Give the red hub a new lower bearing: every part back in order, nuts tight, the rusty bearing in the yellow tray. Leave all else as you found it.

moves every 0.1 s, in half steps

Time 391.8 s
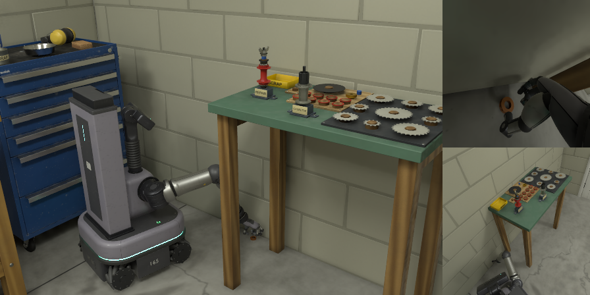C523 R531846781501600507599500486029t513511591i513567591m505537562r492534555e486739746

R499512502
R499514502
R499512502
R499512502
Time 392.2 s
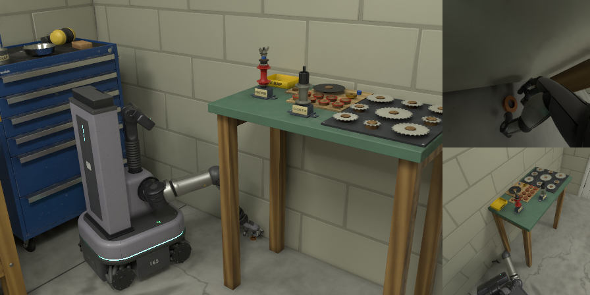C523 R531848781501600507599500486029t513511591i513567591m505537562r492534555e486741747

R498510499
R500510500
R500508500
R500506500
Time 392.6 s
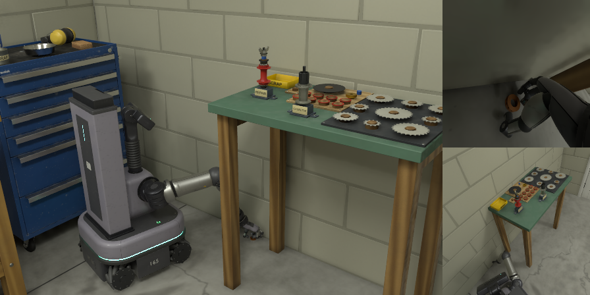C523 R530850781501600507599500486029t513511591i513567591m505537562r492534555e487743747

R500506500
R500506500
R500508500
R500506500
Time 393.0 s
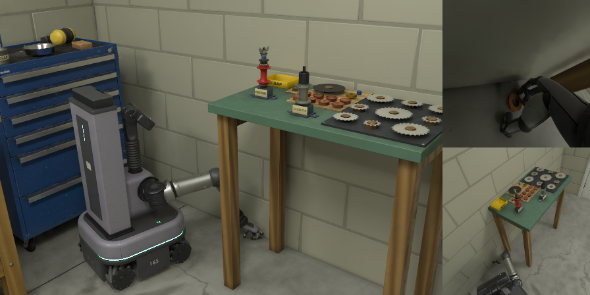C523 R531851781501600507599500486029t513511591i513567591m505537562r492534555e487744748

R500498500t499500500
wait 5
Rt499500499
hold
Rt500500499
Rt501500500
hold
hold
R498500499
hold
hold
hold
Rt500504500i500495500
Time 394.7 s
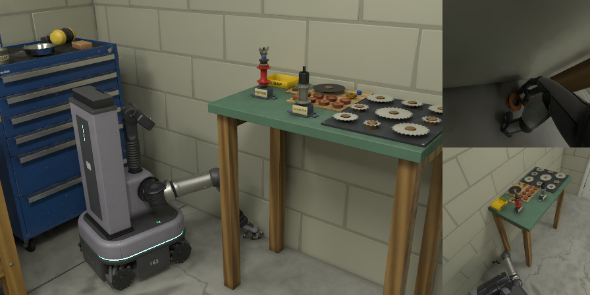C523 R530851781501600507599500486028t513512590i513568591m505537562r492534555e487744748

R500500500
hold
Rt501503500i501495500
Ri501495500
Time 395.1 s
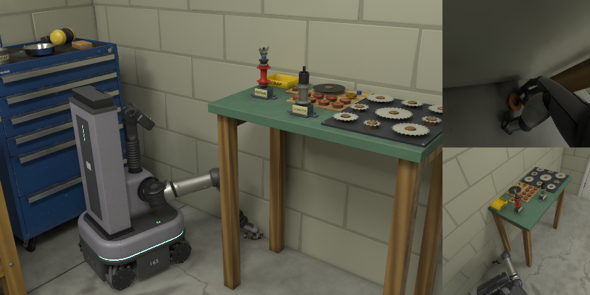C523 R530852781501600507599500486022t513516590i514563591m505537562r492534555e487744748

Ri501495500
Rt499496500i500495500
Rt499496500i500495500
Ri500495500
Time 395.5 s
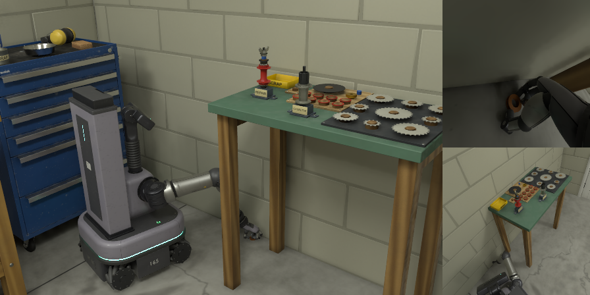C523 R530852781501600507599500486020t513515590i514558591m505537562r492534555e487744748

Ri501495500
Ri500495500
Rt500501500i500499500
Rt500504500i500498499m500500499r500500499
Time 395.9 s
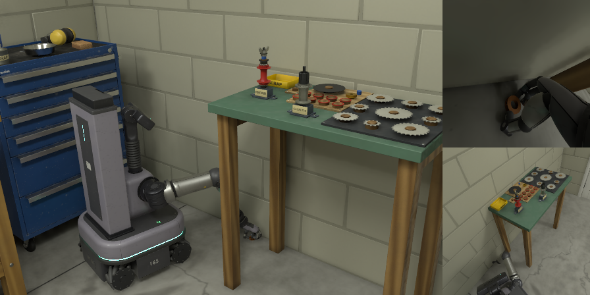C523 R530852781501600507599500486020t513513590i515553592m505537562r492534555e487744748

Rt501506499i501496498m500500497r500500497
R500496500
R500488500t500506499i501493498m500500497
R500480500i501492497m500500497r500500498
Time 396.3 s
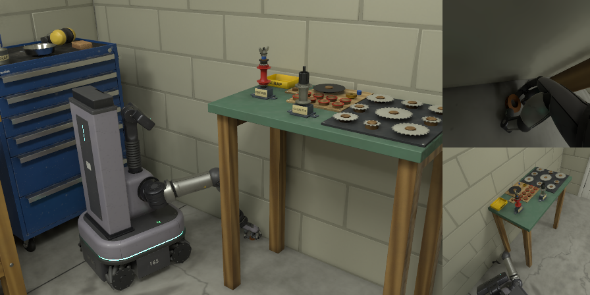C523 R530851781501600507599500486017t514517591i515555592m505537559r492534552e487743748

R498474499t499504499r500500498
R494472498t499503498m500500497r500500498
R492472498
R494476498m500500498r500500498
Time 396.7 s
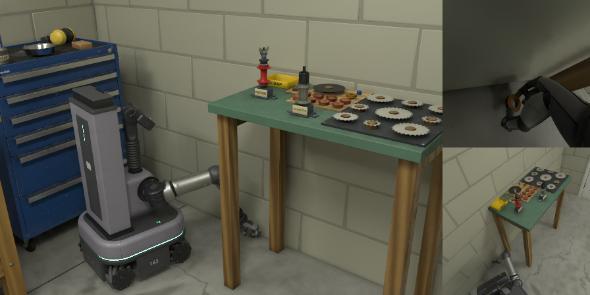C523 R530848781501600507599500486016t514518591i514555593m505537556r492534550e486740746

Rm500500498
hold
Rm500501498r500501498
hold
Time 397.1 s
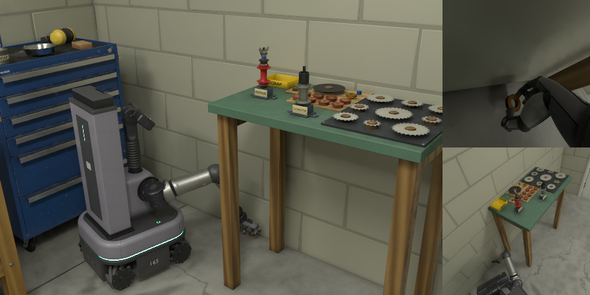C523 R529845781501600507599500486016t514518591i514555593m505537554r492534548e486738746

hold
R490480497
R482462497r499501500
R474448495
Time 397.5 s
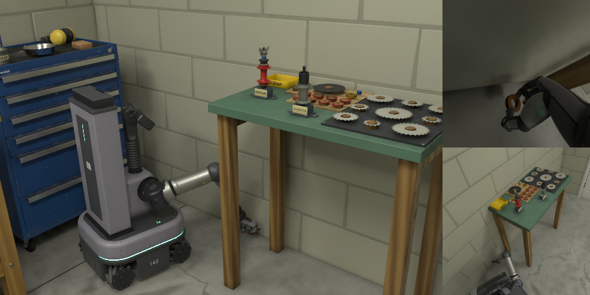C523 R528843780501600507599500486016t514518591i514555593m505538553r492535547e486736745

R473444494499498502500
R473442494
R473442494
R473444494
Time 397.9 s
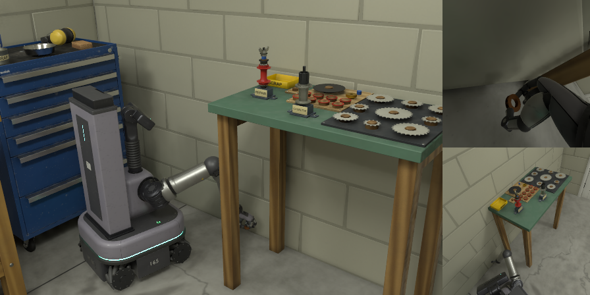C523 R523834779500600507599501487016t514518591i514555593m505538553r491536547e484727742

R473448494
R481462494
Rt498503499
R496492499
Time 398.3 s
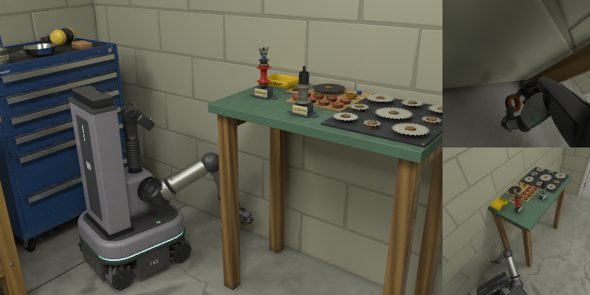C523 R520827779500600507599501487016t514518591i514555593m505538553r491536547e481721739

hold
hold
R500496500
R500492500e499494504
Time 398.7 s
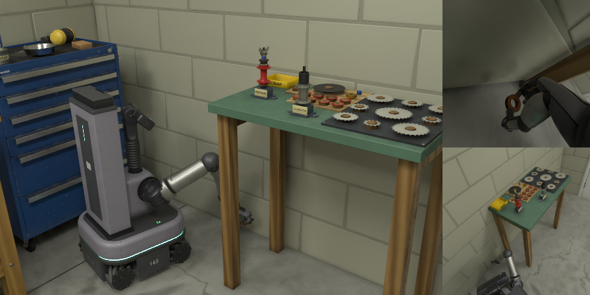C523 R520827779500600507599501487017t513518592i514555593m505538553r491536547e481720739

R500486500e499486504
R500478500e499478502
R500468500e502472501
R500460500e502464501
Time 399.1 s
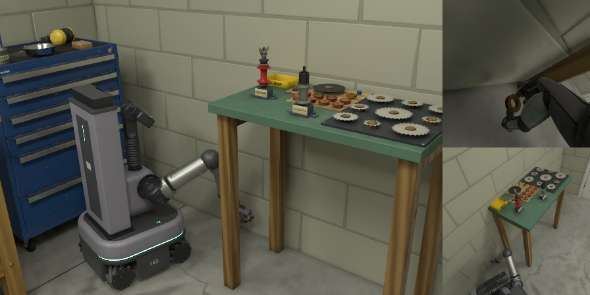C523 R520824779500600507599501487017t513518592i514555593m505538553r491536547e481717740

R500452500e502456501
R500446500e500448500
R500438500e498442499
R500432500e496436499
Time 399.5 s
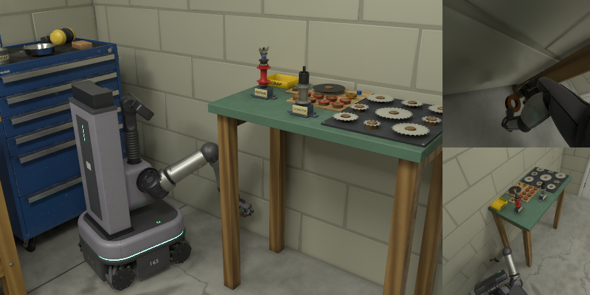C523 R520813779500600507599501487017t513518592i514555593m505538553r491536547e481709739

R500430500e496436499
R500436500e498440499
R498440501e498444499
R498446501e500448500
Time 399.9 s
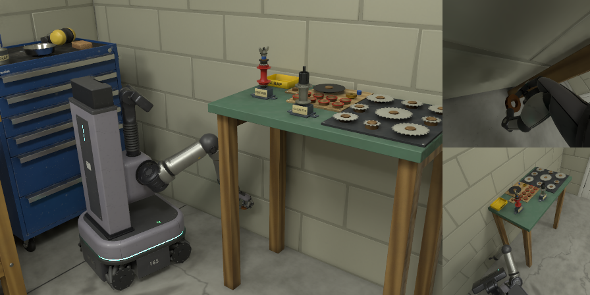C523 R520804779500600507599501487017t513518592i514555593m505538553r491536547e480698739

R499446502e500448500
R500448500t498503498e502450501
R500446500e502448501
R500444500e500446500
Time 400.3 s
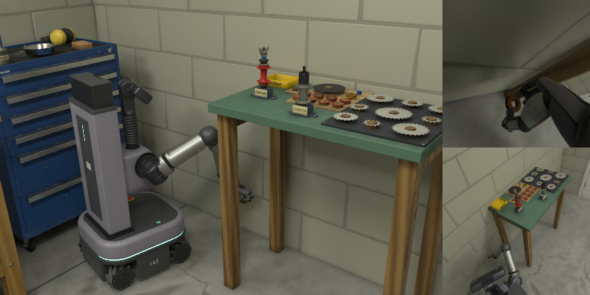C523 R520794779500600507599501487016t513518591i514556593m505538553r491536547e481689739

R500444500e500446500
R500442500e500446500
R500444500e500446500
R498446499e500448500
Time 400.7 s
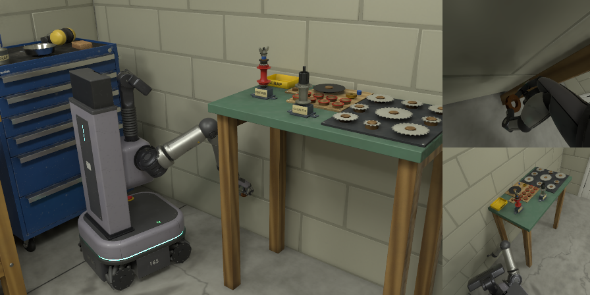C523 R520785779500600507599501487017t513518591i514556593m505538553r491536547e480680739

R498448499e499450502
R498448499e499450502
R500446500e500450500
R500446500e500450500
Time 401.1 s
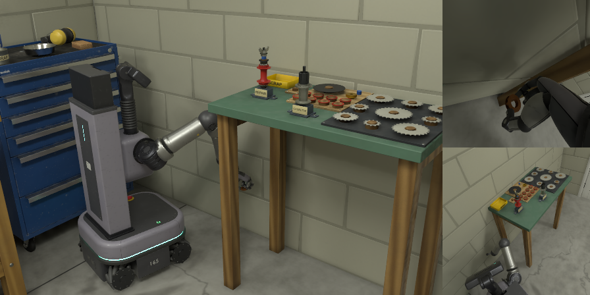C523 R520776778500600507599501487017t513518591i514556593m505538553r491536547e480671739

R500448500e500450500
R499448502e500450500
R499448502e500450500
R498448501e500450500
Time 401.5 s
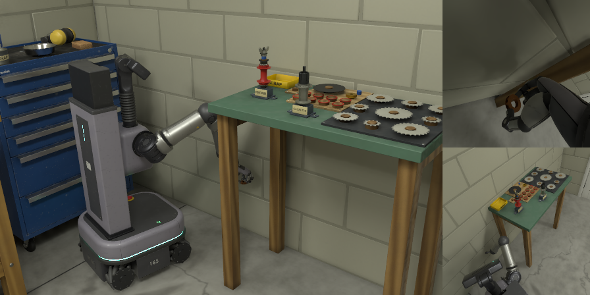C523 R520769779500600507599501487017t513518591i514556593m505538553r491536547e480663739

R498448499e500450500
R498448499e502450501
R500446500e502448501
R500444500e501446502
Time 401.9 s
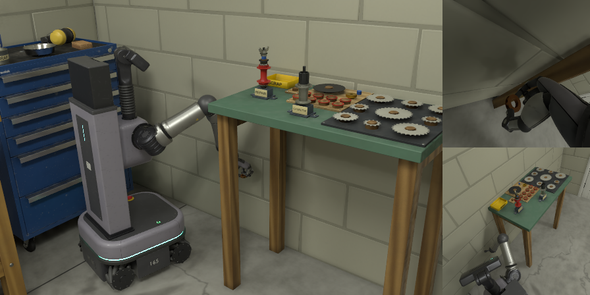C523 R520759779500600507599501487017t513518591i514556593m505538553r491536547e480654739

R500440500e500444500
R500440500e500444500
R500442500e500446500
R498446499e501448502
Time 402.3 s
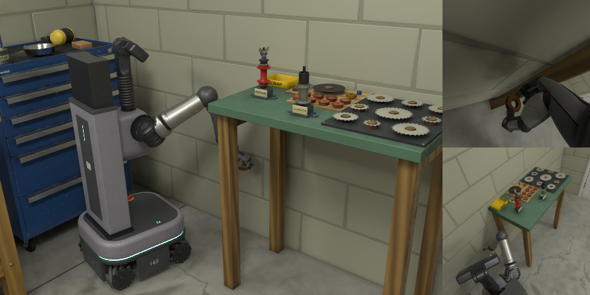C523 R520749779500600507599501487017t513518591i514556593m505538553r491536547e480645739

R498444501e499446502
R498444501e499446502
R499444502e500448500
R500446500e500448500
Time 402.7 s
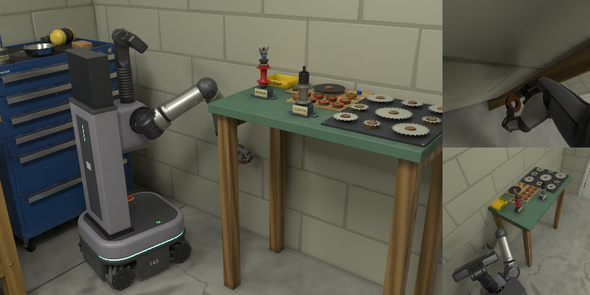C523 R520740779500600507599501487017t513518591i514556593m505538553r491536547e480635739

R500446500e500448500
R498446499e500448500
R498448499e502450501
R498454499e503454503
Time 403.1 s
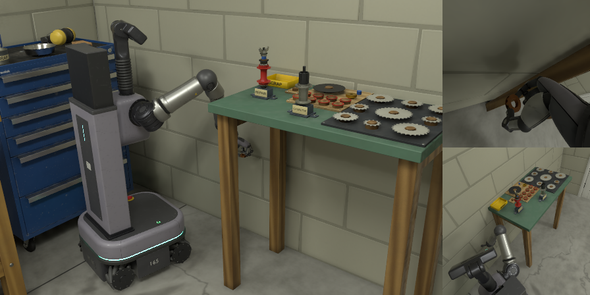C523 R520732778500600507599501487017t513518591i514556593m505538553r491536547e480627739

R500462500e505462504
R499470502e503470503
R499478502e501480502
Re500488500
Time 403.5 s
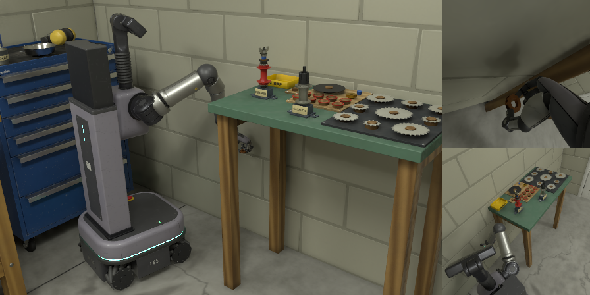C523 R520727779500600507599501487017t513518591i514556593m505538553r491536547e481621740

hold
hold
R498496499
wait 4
R499492502e500494500
R499484502e500486500
